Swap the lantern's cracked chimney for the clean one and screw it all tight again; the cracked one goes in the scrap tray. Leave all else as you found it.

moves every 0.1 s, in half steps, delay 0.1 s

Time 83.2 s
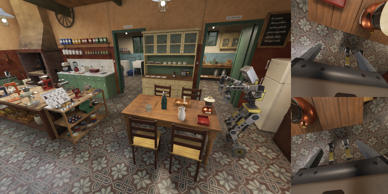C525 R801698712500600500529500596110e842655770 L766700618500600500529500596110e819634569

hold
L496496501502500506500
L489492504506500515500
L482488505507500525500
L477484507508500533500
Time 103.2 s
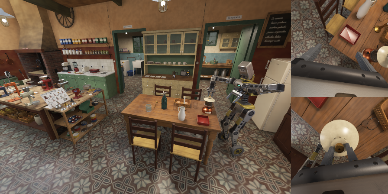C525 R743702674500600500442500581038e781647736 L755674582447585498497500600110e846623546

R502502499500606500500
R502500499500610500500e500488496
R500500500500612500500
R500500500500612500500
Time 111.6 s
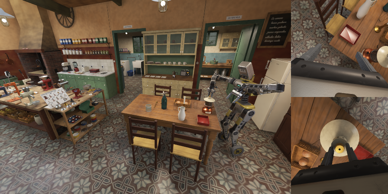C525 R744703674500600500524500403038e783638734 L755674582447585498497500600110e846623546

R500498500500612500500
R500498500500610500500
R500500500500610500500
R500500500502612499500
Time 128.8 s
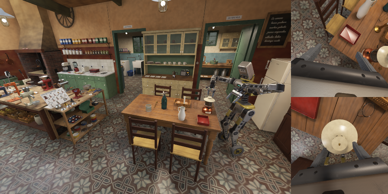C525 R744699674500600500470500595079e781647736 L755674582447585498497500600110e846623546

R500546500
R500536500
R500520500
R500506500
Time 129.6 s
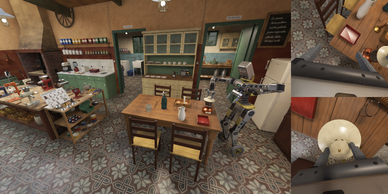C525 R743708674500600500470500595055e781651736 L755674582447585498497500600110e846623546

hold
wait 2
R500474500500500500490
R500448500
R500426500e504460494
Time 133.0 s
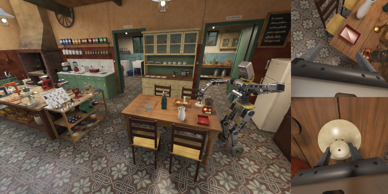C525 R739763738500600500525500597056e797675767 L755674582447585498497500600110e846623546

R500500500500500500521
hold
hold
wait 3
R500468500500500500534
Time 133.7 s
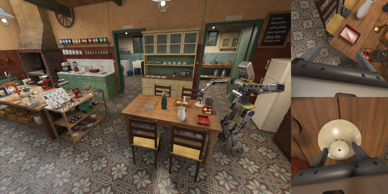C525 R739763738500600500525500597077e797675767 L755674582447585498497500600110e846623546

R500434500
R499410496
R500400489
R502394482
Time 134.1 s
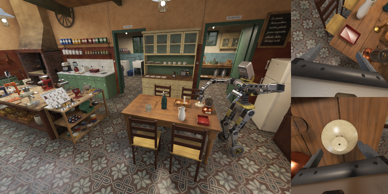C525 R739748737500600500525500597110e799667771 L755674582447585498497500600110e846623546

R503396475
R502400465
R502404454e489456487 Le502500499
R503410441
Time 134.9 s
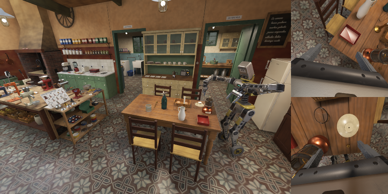C525 R741708716500600500525500597110e793651764 L755674582447585498497500600110e846623546

R504454404
R507464399500500500500
R506472397
R506484397e473482423
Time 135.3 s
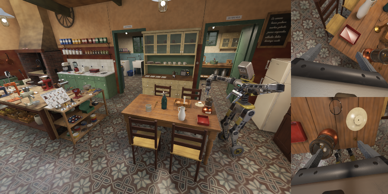C525 R742698694500600500525500597110e785646749 L755674582447585498497500600110e846623546

R506496404
R505506428
R503512452
R500510478
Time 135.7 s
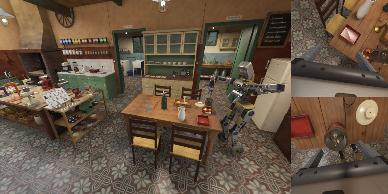C525 R743698676500600500525500597110e782645736 L755675582447585498497500600110e846623546

hold
R500500500
hold
R500504500
R500524500
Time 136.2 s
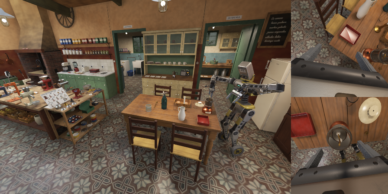C525 R744699674500600500525500597110e781646736 L755674582447585498497500600110e846623546

R500548500
R500562500
R500566500
R500556500
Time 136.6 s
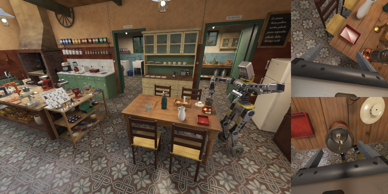C525 R744709674500600500525500597110e781652736 L755674582447585498497500600110e846623546

R500538500
R500518500
R500506500
hold
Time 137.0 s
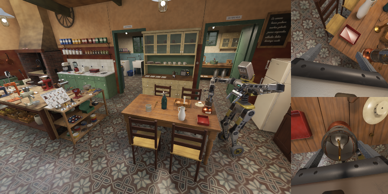C525 R743716674500600500525500597110e780654736 L755674582447585498497500600110e846623546

R500500500500500500484
hold
hold
hold
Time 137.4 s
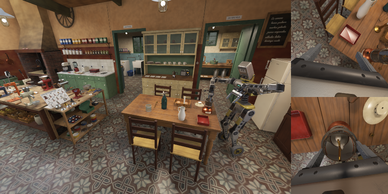C525 R743716674500600500525500597100e780655736 L755674582447585498497500600110e846623546

R500498500500500500492
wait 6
R501474502
R501448502
R500420500
R500402500
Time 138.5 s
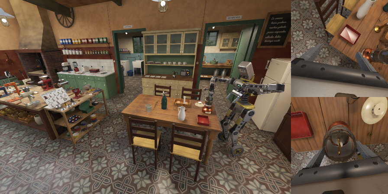C525 R744706674500600500525500597100e781650736 L755674582447585498497500600110e846623546

R499392498
R501394497
R502400499
R500412504
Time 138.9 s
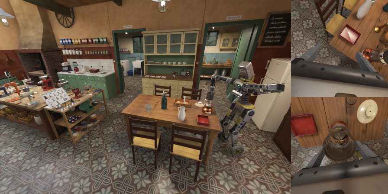C525 R744683674500600500525500597100e783639734 L755675582447585498497500600110e846623546

R500438528500502500500e514464514
R502464555500504500500e516478541
R501480583500506500500
R503490599500508500500
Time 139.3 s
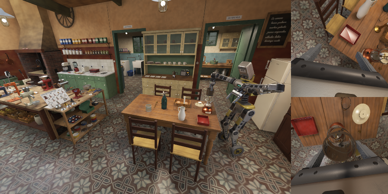C525 R744674685500600500528500596100e786635742 L755675582447585498497500600110e846623546

R502494606500508500500
R502496608500508500500
R504498607502508499500
R504498606502508499500
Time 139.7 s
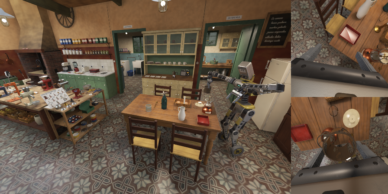C525 R745673709500600500534500594100e793637759 L755674582447585498497500600110e846623546

R502500606500508500500
R502500606500508500500e544510558
R504502606500508500500e543508552
R504502606500508500500e541510546
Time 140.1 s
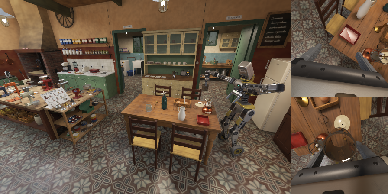C525 R745673732500600500539500592100e802639772 L755674582447585498497500600110e846623546

R504506606502508499500e539514541
R502508606502508499500e534516534
R503510604500508500500e533514530
R502510595500508500500e531508525
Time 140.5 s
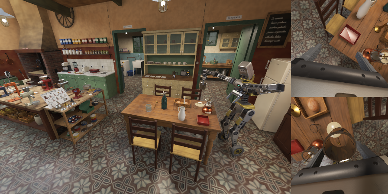C525 R746675756500600500545500589100e810643780 L755675582447585498497500600110e846623546

R502512572500506500500e522508517
R501514547500504500500
R500510522
R500502506
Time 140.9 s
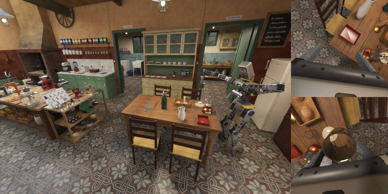C525 R746678767500600499548500588100e813644783 L755674582447585498497500600110e846623546

hold
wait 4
R501500497
hold
hold
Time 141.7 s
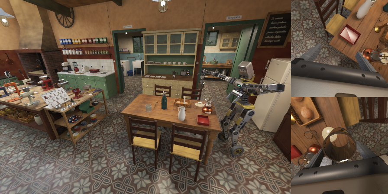C525 R746678767500600500548500588100e813644783 L755675582447585498497500600110e846623546

R500498500
hold
B500500505
B502500513
B503500524
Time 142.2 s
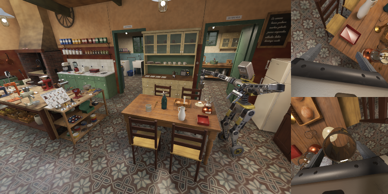C525 R744678765500600500546500589100e811644782 L756674581447585497495500600110e848623546

R497498497 B505500533
L501500497 B506500542
B507500550
B508501557
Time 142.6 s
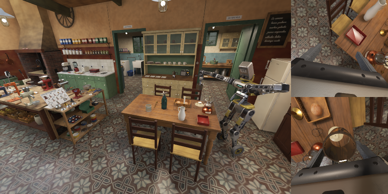C525 R730678748500600500535500594100e794644773 L765674567448585491483500599110e860623544

B509501564
R499500498 L501502497 B510501569
B510500574
R501498497 B511501577
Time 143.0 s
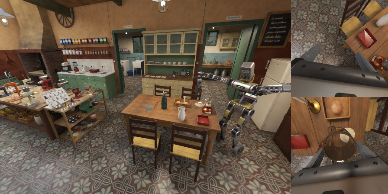C525 R712678717500600500514500599100e770644755 L784675547451585480463500593110e882623544

B511501579
B511501580
R500498500501500502500 B511501579
B511501578
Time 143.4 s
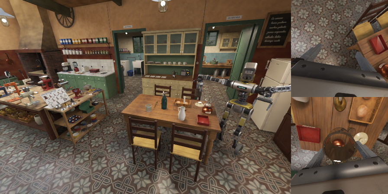C525 R700678677500600500490500600100e746644728 L811675529457585469441500581110e907623550

B510500575
B510500571
B509501566
B508501560
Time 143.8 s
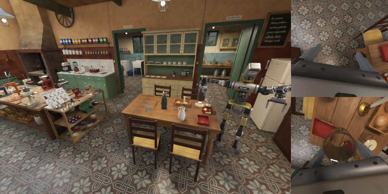C525 R697678639500600500469500595100e731644699 L838675520465585460425500566110e927623561

B507500552
R501498502 B506500544
R500500504 B505500536
L498500501 B504500527
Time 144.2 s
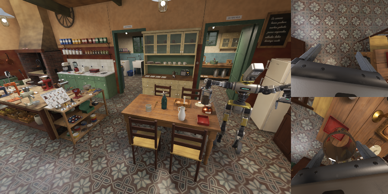C525 R700678615500600500456500590100e726644680 L856675517471585456417500555110e938623570

R501498502 B503500518
R497498503 L496498501 B501500508
L498498501
hold
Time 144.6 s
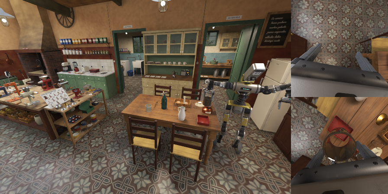C525 R701678610500600500453500588100e724644675 L860674516472585455415500552110e940623572

hold
hold
hold
hold
R500530500
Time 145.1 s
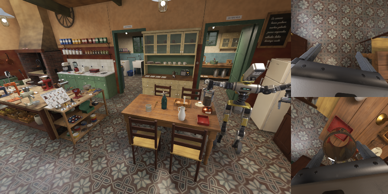C525 R701678610500600500453500588100e724644675 L860674516472585455415500552110e940623572

R500566500
R500590500
R499600498
R501606497
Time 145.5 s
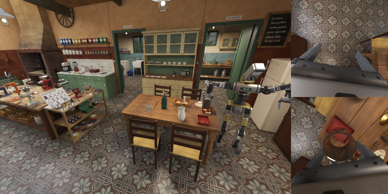C525 R700696610500600500453500588100e724651678 L860674516472585455415500552110e940623572

R499606498
R500604500
R500596500
R502574499e497516493
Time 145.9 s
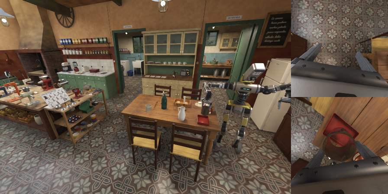C525 R700720610500600500453500588100e723658678 L860674516472585455415500552110e940623572

R501548497e499508492
R502522499e499502496
R501506502
hold
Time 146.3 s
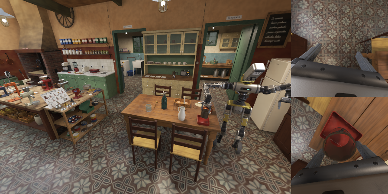C525 R701726610500600500453500588100e723659677 L860674516472585455415500552110e940623572

hold
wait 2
R500522500
R500548500
R500568500
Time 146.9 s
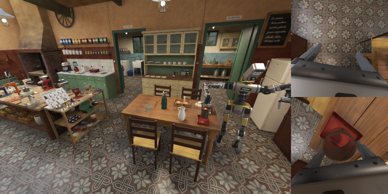C525 R701732610500600500453500588100e723660676 L860674516472585455415500552110e940623572

R500574500
R500562500
R498544501500500500500
R500528500
